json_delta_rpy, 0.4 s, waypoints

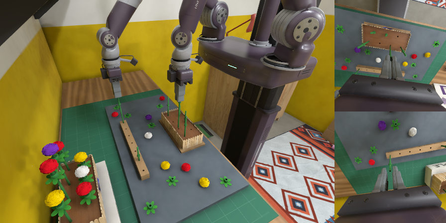R 550 -161 206, 1 0 -100, 2 100 0, 18. L 343 19 226, -1 1 -100, 2 100 1, 5. Base. Camera 643 526 564, -36 -74 -57, -90 44 0

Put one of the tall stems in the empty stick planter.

{"right": {"position": {"x": 0.4, "y": -0.3, "z": -32.8}, "rotation": {"roll": 0.0, "pitch": -0.1, "yaw": 0.0}}, "left": {"position": {"x": -1.0, "y": 0.3, "z": -22.3}, "grip": 0.00}}
